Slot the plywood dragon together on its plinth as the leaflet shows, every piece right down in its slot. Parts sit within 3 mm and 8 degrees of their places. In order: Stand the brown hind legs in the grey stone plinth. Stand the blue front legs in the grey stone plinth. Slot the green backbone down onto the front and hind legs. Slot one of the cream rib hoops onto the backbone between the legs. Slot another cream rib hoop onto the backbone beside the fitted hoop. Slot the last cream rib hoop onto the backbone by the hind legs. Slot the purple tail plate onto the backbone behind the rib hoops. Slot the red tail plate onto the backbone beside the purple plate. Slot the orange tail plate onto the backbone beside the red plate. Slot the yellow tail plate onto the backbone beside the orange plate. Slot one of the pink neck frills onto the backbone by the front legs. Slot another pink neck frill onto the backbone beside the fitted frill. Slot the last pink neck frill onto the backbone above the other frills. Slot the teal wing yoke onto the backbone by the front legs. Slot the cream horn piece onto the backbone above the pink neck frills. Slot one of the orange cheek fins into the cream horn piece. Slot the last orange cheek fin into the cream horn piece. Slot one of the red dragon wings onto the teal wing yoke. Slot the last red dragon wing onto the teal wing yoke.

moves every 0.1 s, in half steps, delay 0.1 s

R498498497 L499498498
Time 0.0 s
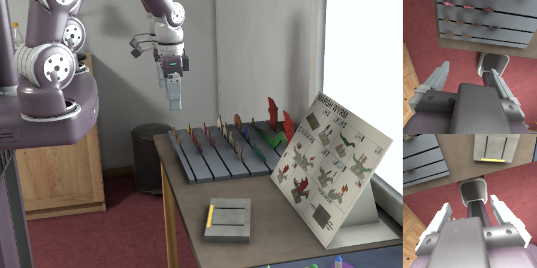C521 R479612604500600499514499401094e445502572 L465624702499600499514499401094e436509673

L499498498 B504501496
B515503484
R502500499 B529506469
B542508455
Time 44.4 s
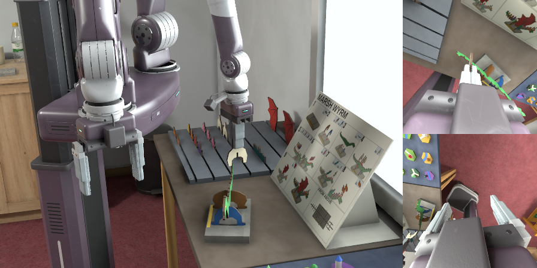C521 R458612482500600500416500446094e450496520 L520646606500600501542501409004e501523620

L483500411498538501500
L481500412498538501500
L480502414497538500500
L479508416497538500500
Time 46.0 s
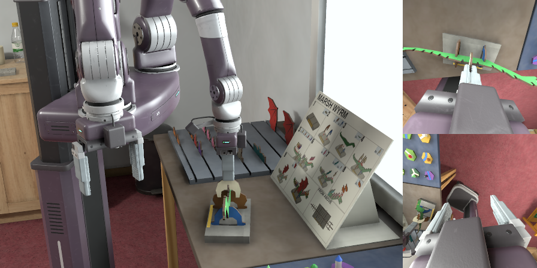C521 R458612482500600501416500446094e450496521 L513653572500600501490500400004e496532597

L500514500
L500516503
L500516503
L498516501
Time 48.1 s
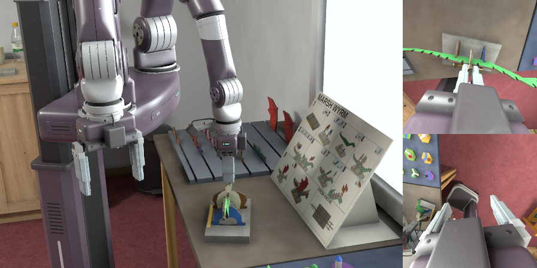C521 R458612482500600501416500446094e450496521 L513652572500600500491500400012e496532597

L517472574500472500500
L520484596500466500500
L523492607500462500500
L522498610501460502500
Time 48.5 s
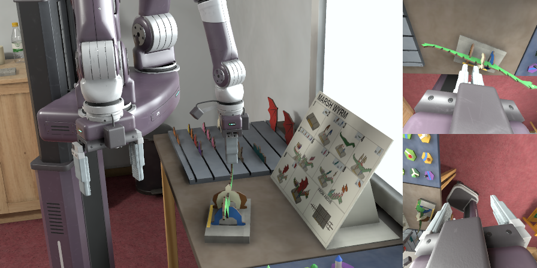C521 R458612482500600501416500446094e450496520 L516645585500600499509499400012e497524608

L521500611503460500514
L520500609502460499500
L516500612502460499500e511494563
L515500613503460500500e510496565
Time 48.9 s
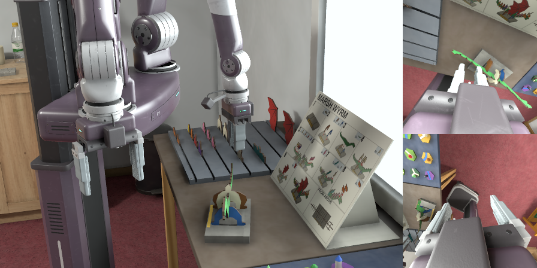C521 R458612482500600501416500446094e450496520 L521645608500600499537499407026e501521620

L513500614503458500500e511496563
L511500611503460500500e512498565
L508500610502460499500e508500566
L505500613503460498500e504502566
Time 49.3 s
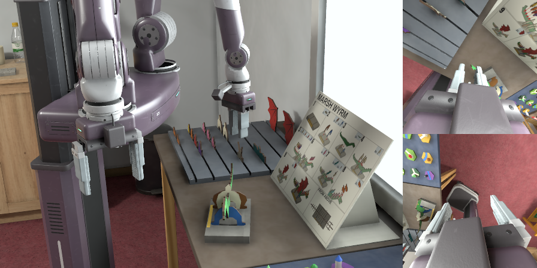C521 R458612482500600501416500446094e450496521 L524645630499600499562499422026e504521635

L502500612504460499500e501502566
L498502613503460500500e499504567
L498500613503460500500e495506565
L496500614503460500500e492508565
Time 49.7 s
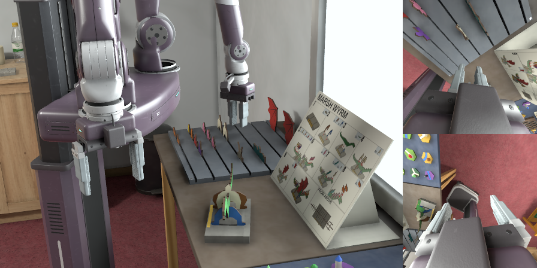C521 R458612482500600501416500446094e450497521 L524645653500600499582499443026e504521649

L492500612503460500500e489508563
L488500613503458500500
L486500614503458500500
L484500611504460502500
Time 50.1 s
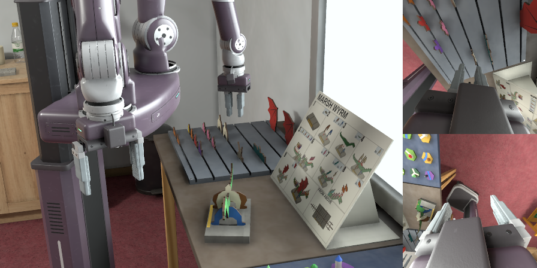C521 R458612482500600501416500446094e450497521 L523645676501600499595499469026e501522663

L485502612504460502500
L484508611503460500500
L481520610503460500500
L482542597503466500500
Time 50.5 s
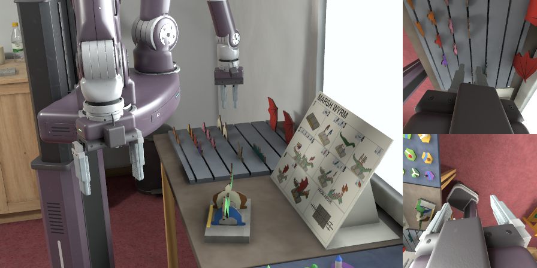C521 R458612482500600501416500446094e450497521 L520646699500600499600500498026e498526676

L485562582501470502500
L491570553501480502500
L496564525503490500500
L499538508
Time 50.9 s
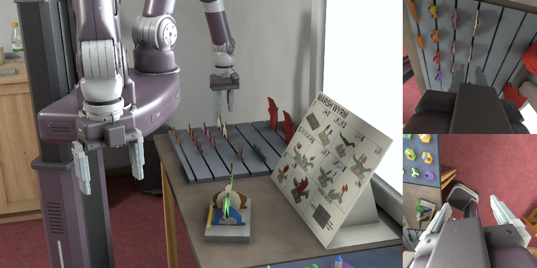C521 R458612483500600501416500446094e450497521 L517657716500600498598501520026e499538689

hold
hold
hold
hold
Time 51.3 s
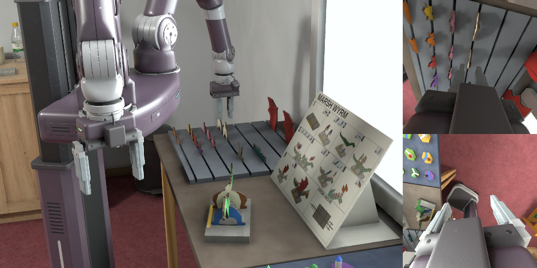C521 R458612483500600500416500446094e450497521 L517662717500600500598500521026e500542691

hold
L499500498
hold
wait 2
L500510500
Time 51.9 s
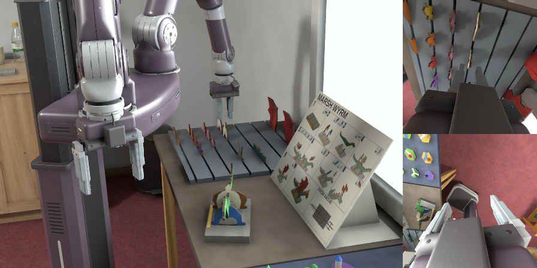C521 R458612483500600500416500446094e450497521 L516662716500600500598500521026e500542691

L502520499
L500526497
L500526500
L500522500
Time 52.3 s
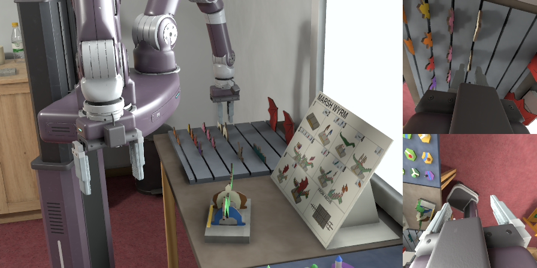C521 R458612483500600500416500446094e450497521 L517667716500600500598500521026e500545692

L500516500
L500510500
L499506498
hold
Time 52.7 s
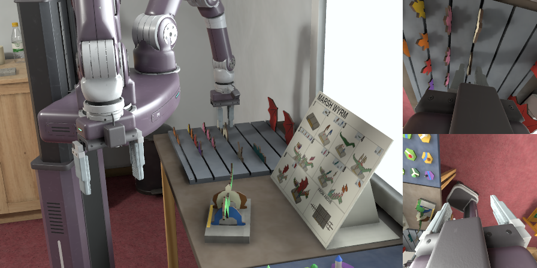C521 R458612483500600500416500446094e450497521 L517670716500600500598500521026e501549693

hold
L500498500500500500474
hold
hold
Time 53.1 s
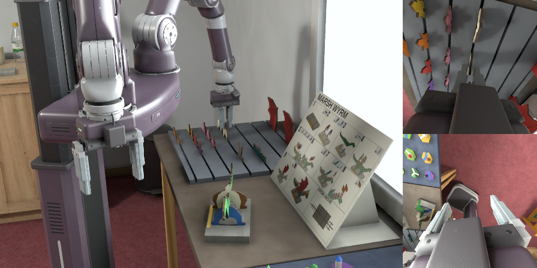C521 R458612483500600500416500446094e450497521 L517670716500600500598500521005e501549693

hold
L499496498
L499480498
L500458497500502500500
L502432489500504500500
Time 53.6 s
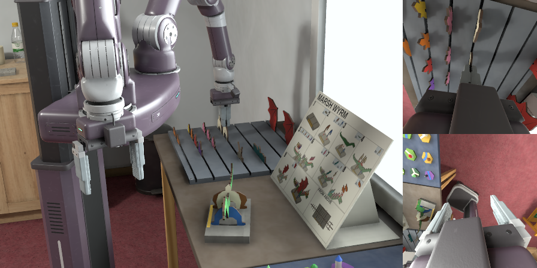C521 R458612483500600500416500446094e450497521 L517668716500600500598500521004e501548692

L502416476500508500500
L508416453500518500500
L512428427498528501500
L514452411498534501500
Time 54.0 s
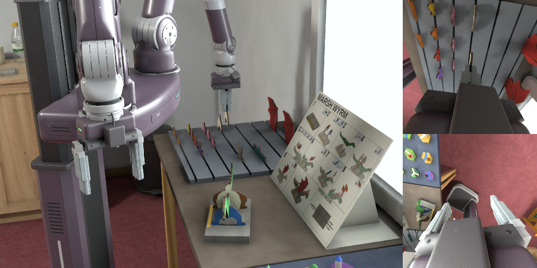C521 R458612483500600500416500446094e450497521 L518651709500600501599500511004e499534685

L516472402498536501500
L516488399497538500500
Re500498500 L515496398497540500500e509488441
L515500398497538500500
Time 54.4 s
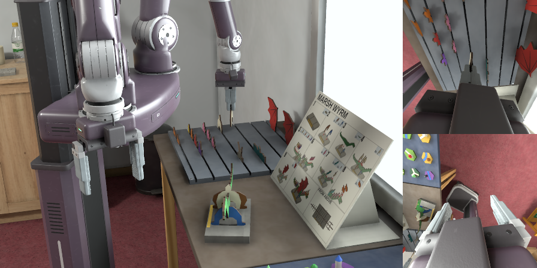C521 R458612482500600500416500446094e450497521 L521646689500600501599500484004e500525672

L511502396497538500500
L508500398497538500500
L506500399497538500500
L505500398498540501500
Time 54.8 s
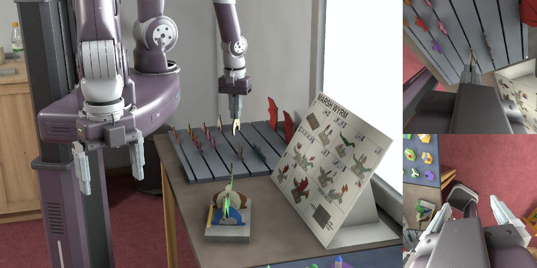C521 R458612482500600500416500446094e450497521 L524646668500600501591500458004e503523660

L503500399498540501500
L501500398497538500500
L498500398497538500500
L495500397497538500500
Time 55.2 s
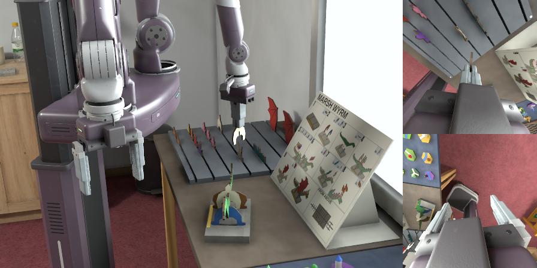C521 R458612482500600500416500446094e450497521 L524646647500600501575501434004e504522646

L492500397497538500500
L489500397496540501500
Re500498500 L486502399497540502500e488506439
L485502400498538501500
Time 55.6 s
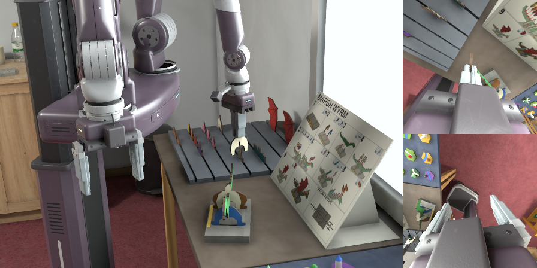C521 R458612482500600500416500446094e450497521 L523646626500600501554501416004e504521633

L483500398497538500500
L481498398496540501500
L480498401497540502500
L477502400498538501500
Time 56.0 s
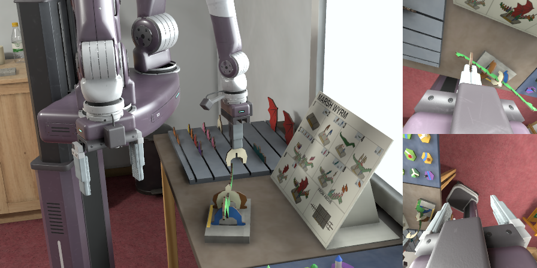C521 R458612482500600500416500446094e450497521 L520646605500600501528501404004e500522620

L477504400498538501500
L477508403498538501500
L479514409498534501500
L482522431498526501500
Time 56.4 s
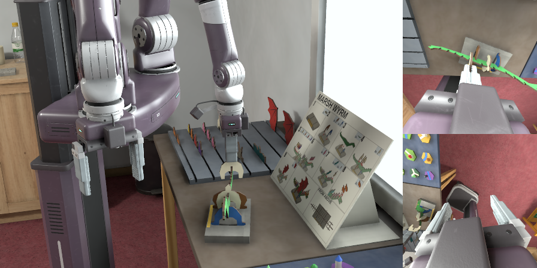C521 R458612482500600500416500446094e450497521 L515647585500600501501501400004e497525607

L490526458496518501500
L494518482
L496506495
L498500501500500500500
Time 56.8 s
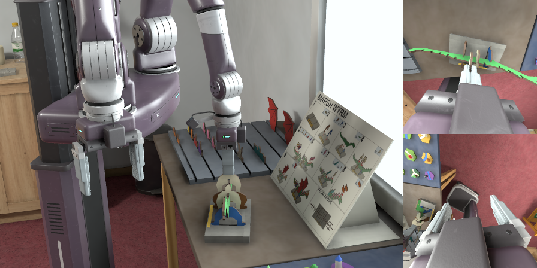C521 R458612482500600501416500446094e450497521 L514651577500600500491500400004e497530600

L498500501
hold
L500500500
L501506502
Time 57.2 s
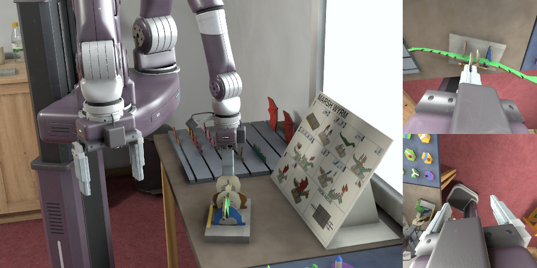C521 R458612482500600501416500446094e450497521 L513651577500600500491500400004e496530600

L501510502
L501512502
L501514502
L500516503
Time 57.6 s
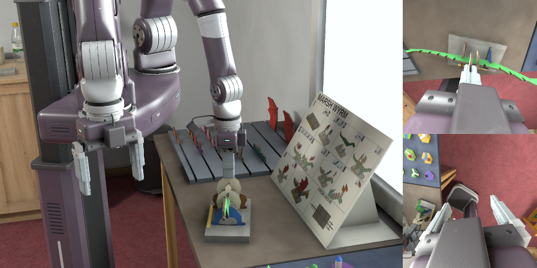C521 R458612482500600501416500446094e450497521 L514654577500600500491500400004e497532599

L498516501
L498514501500500500500
L498514501
L500516503
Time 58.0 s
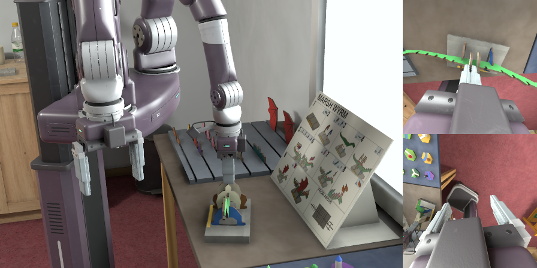C521 R458612482500600501416500446094e450497521 L514657577500600500491500400004e498535598

L501516502
L501512502
L500508503
hold
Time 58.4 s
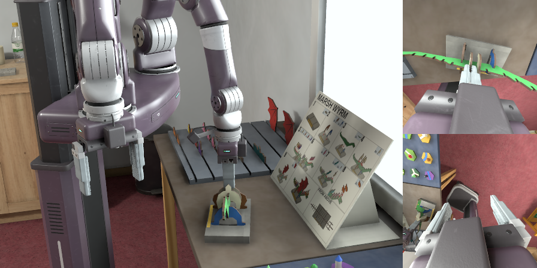C521 R458612482500600501416500446094e450497521 L514661577500600500491500400004e499538597

hold
L498502501500500500510
L498502501500500500508
hold
hold
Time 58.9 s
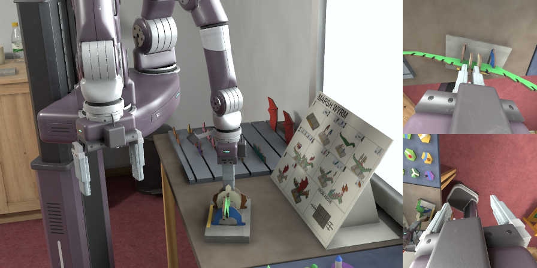C521 R458612482500600501416500446094e450497521 L514661577500600500491500400012e499538596

L500484503
L500460503
L501444504500498500500
L503440510501496502500
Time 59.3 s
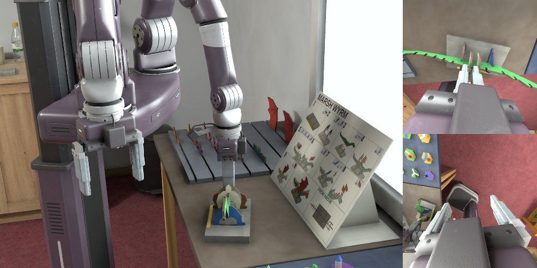C521 R458612482500600501416500446094e450497521 L514657577500600500491500400012e498535598

L506450533501490502500
L513464562500480500500
L519478588500472500500
L522490602500466500500
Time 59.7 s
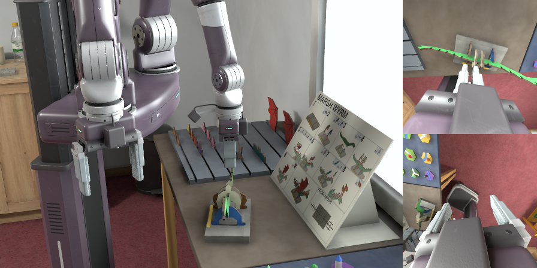C521 R458612482500600501416500446094e450497521 L515647583500600500499500400012e497526605

Re500498500 L524496611500464500500e514488564
L522498612502464499500
L519500615502462499514
L518500618503462500500
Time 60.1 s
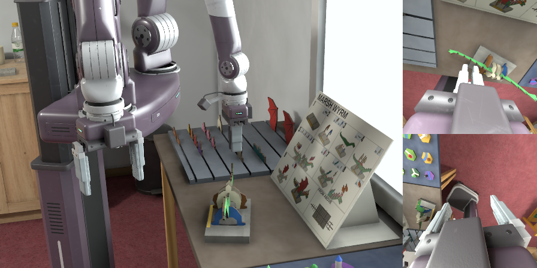C521 R458612482500600501416500446094e450497521 L520645605500600499523499403012e500522619

L517500616503462500500
L514500615503462500500
L511502618502462499500
L508502620503462498500
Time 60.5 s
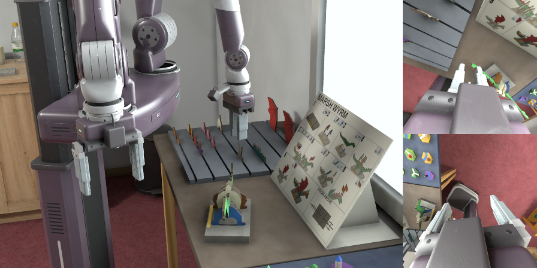C521 R458612482500600501416500446094e450497521 L523645628499600499549499413026e504521633

L507500619504462499500
L504500618503462500500
L500500619503462500500
Re500498500 L497500618503462500500e486508567
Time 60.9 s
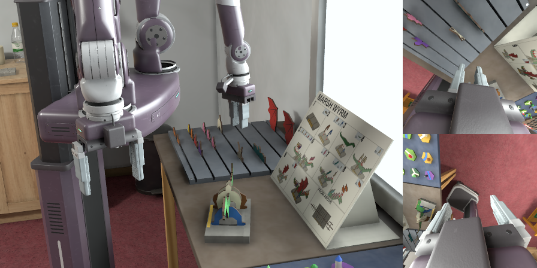C521 R458612482500600501416500446094e450497521 L525645652500600498571499429026e505521649

L493500616503462500500
L490500616503462500500
L487500615504462502500
L486500617504462502500
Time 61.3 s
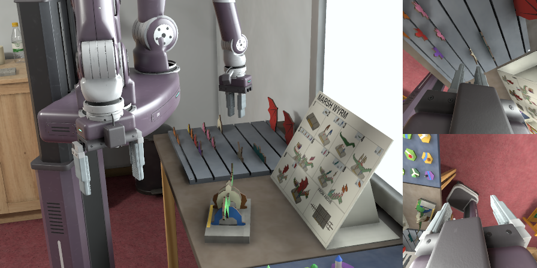C521 R458612482500600501416500446094e450497521 L524645676501600498587499451026e502523663

L483500616503462500500
L480500613503462500500
L479500614503462500500
L477500615503462500500
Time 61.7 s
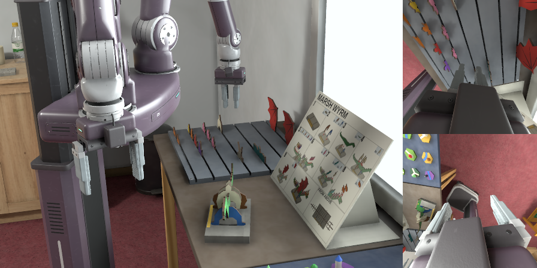C521 R458612482500600501416500446094e450497521 L521645700500600499597499477026e499526676

L474504615503462500500
L473512613501464502500
L475530602501466502500
L478552590503470500500
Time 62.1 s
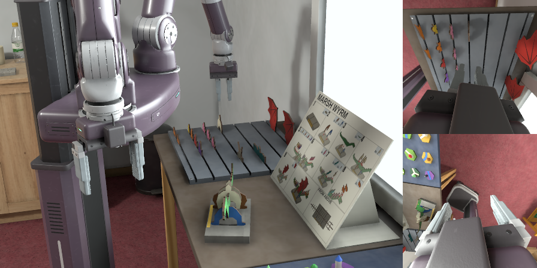C521 R458612483500600501416500446094e450497521 L516647723500600499600500504026e495532689

L485564565503478500500
L490566537503488500500
L495552516503494500500
L498526504
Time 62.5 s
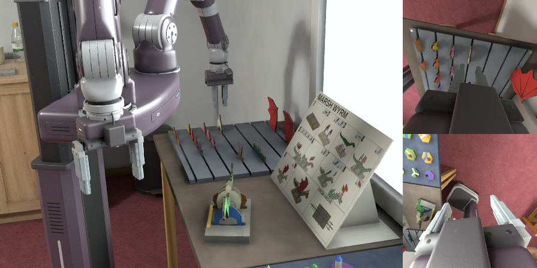C521 R458612483500600500416500446094e450497521 L512659737500600499598500520026e494546700

hold
hold
hold
L502508499
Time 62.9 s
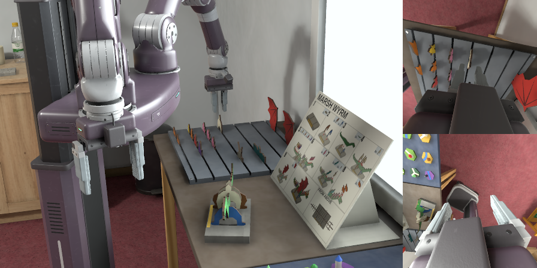C521 R458612483500600500416500446094e450497521 L512662738500600500598500521026e495549701

L502520499
L500526500
L500528500
L500522500
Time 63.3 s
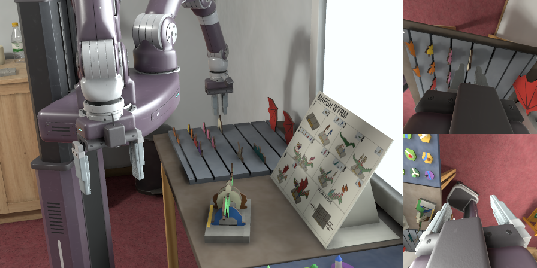C521 R458612483500600500416500446094e450497521 L512666738500600500598500521026e495552701

L499516498
L499508498
L499504498
hold
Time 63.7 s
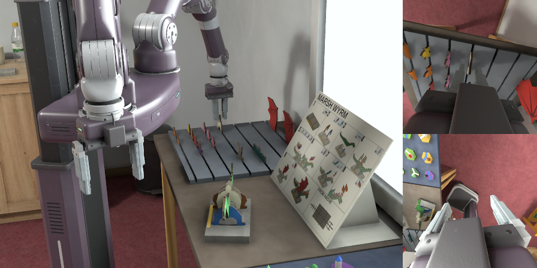C521 R458612483500600500416500446094e450497521 L512670738500600500598500521026e496555702

L502500499
L502500499500500500474
hold
hold
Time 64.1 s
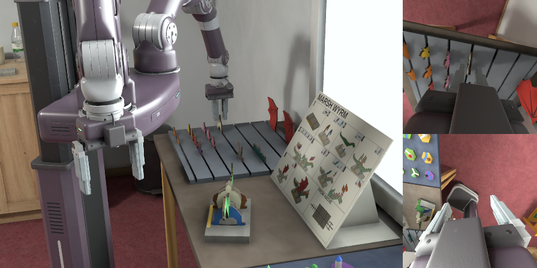C521 R458612483500600500416500446094e450497521 L513670738500600500598500521018e496555702

L499498498
L499494498
L499478498
L500456497
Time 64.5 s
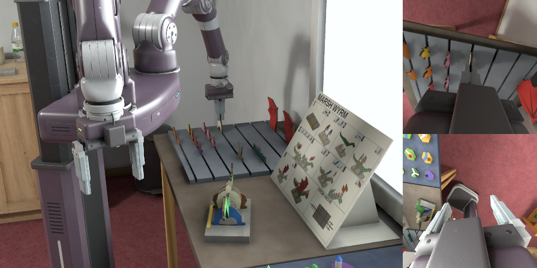C521 R458612483500600500416500446094e450497521 L512670738500600500598500521004e496555702

L502430489500504500500
L505414476500510500500
L512414452498518501500
L519426427498524501500
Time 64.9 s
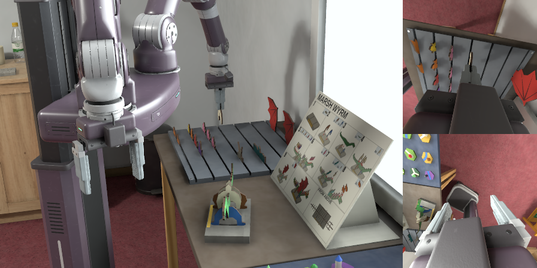C521 R458612483500600500416500446094e450497521 L513657736500600501598500518004e495543698

L524450406498532501500
L525472395498538501500
L525488391497540500500
Re500498500 L524496389497538500500e513478439
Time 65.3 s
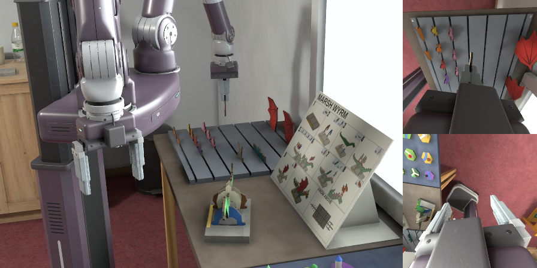C521 R458612483500600500416500446094e450497521 L518646718500600501600500496004e497530686

L521500389497538500500
L519500390497540500500
L518500391497540500500
L514500389498540501500
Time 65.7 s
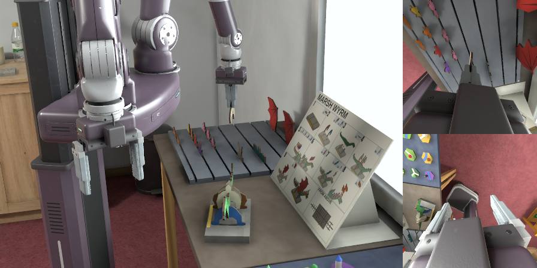C521 R458612482500600500416500446094e450496521 L522645695500600501595500468004e500526673

L511500389497540500500
L509500390499540498500
L505500390497538500500
L501500388497540500500
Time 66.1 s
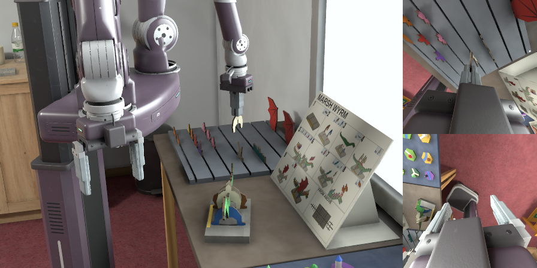C521 R458612482500600500416500446094e450496521 L525645672500600501582501442004e503523660

L500500387497540500500
L495502387497540500500
L492500390497540502500
Re500498500 L489500389498540501500e491500433
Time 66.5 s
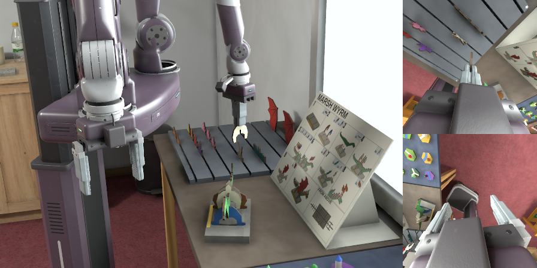C521 R458612482500600500416500446094e450496521 L525645649500600501562501422004e504521646

L485500387497540500500
L482500387496540501500
L479500389496538501500
L479500389497538502500
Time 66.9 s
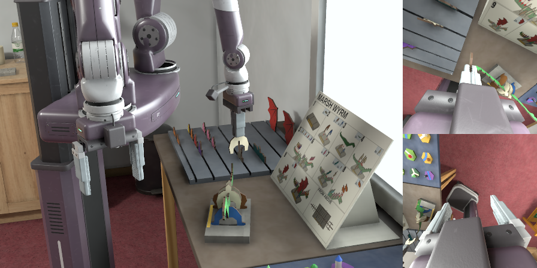C521 R458612482500600500416500446094e450496521 L523645626500600501537501407004e502521631

L478502388498540501500
L475504390498540501500
L474512396496538501500
L476522406496534501500
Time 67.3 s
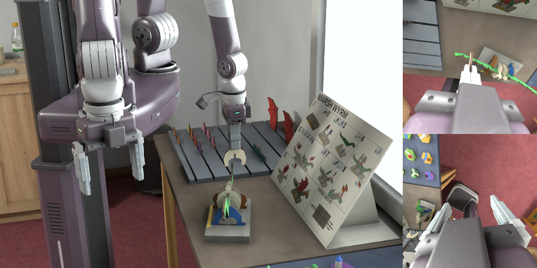C521 R458612482500600500416500446094e450496521 L518646603501600502510502401004e499523617

L484532433497524502500
L489534461498514501500
L495524484
hold
